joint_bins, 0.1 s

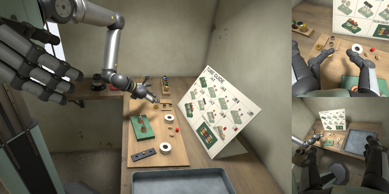R joints 95 58 -55 137 -64 11 -138, 439 -47 572, 35 71 -61, 82 -55 -17, 126, tips 0 -75 145, 23 74 147, 0 74 147, -23 74 147. L joints 1 77 -77 118 73 -63 158, 349 536 122, 55 60 -58, 74 -68 0, 31, tips 0 25 145, 23 -102 129, 0 -23 147, -23 -102 129. Torso joints 923. Base. Camera 707 -227 695, -40 73 -56, 87 49 3

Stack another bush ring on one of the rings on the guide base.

128 128 128 128 128 128 128 255 128 128 128 128 128 128 128 128 128 128 128 128 129 129 130 128 122 124 135 62 128 128 128 128 128 128 128 128 128 128 128 128 128 128 128 128
